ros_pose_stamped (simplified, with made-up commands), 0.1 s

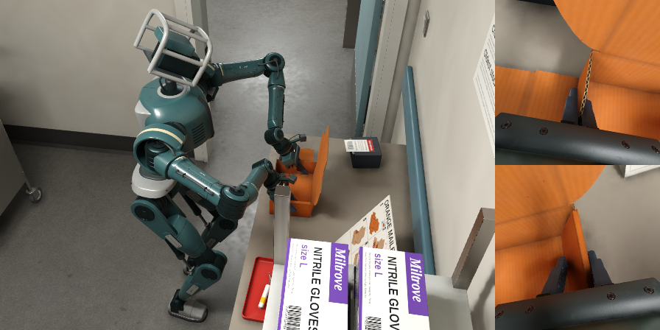R 476 -82 45, 55 4 -83, 5 -100 -1, 35. L 494 139 24, 62 1 -79, 2 -100 0, 2. Base. Camera 606 -1357 1410, -17 72 -67, 98 20 -3
right_pose: {position: {x: 0.4764, y: -0.0818, z: 0.0452}, orientation: {x: -0.957, y: -0.024, z: -0.288, w: 0.015}}
right_gripper: {position: 0.0355}
left_pose: {position: {x: 0.4936, y: 0.1388, z: 0.0241}, orientation: {x: -0.946, y: -0.008, z: -0.326, w: 0.001}}
left_gripper: {position: 0.0023}
base: {forward: 0.0000, left: 0.0000, turn_left: 0.000}

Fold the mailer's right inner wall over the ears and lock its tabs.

right_pose: {position: {x: 0.4753, y: -0.0899, z: 0.0284}, orientation: {x: -0.961, y: -0.023, z: -0.276, w: 0.002}}
right_gripper: {position: 0.0255}
left_pose: {position: {x: 0.4952, y: 0.1390, z: 0.0247}, orientation: {x: -0.946, y: -0.011, z: -0.325, w: -0.002}}
left_gripper: {position: 0.0000}
